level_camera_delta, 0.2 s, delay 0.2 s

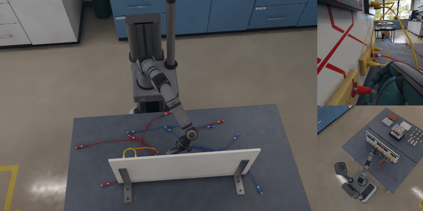R 9 1504 571, -6 68 -73, -100 0 7, 3, tips 11 26 91, 16 46 93, 5 38 53. Base. Camera 1574, -3 84 54, 100 3 0

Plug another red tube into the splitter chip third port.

R502499490494505500497t507529478i507472471m500500499 B500500500
